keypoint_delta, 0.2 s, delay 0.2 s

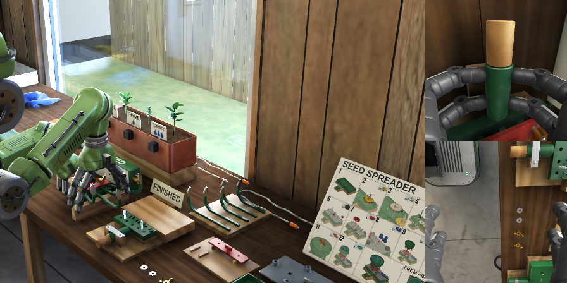R -277 739 1343, 0 100 2, 73 -2 69, 126, tips 18 -74 147, 18 74 147, -18 74 147, -18 -74 147. L -426 952 1777, 32 91 28, 69 -42 59, 23, tips 18 21 130, 18 -18 130, -18 -17 131, -18 21 131. Base. Camera 1798, 1 40 92, 100 -2 0

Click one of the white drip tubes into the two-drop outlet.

R500500500 L493500495491506490511494507t500478486i500534474m500533473r500466474
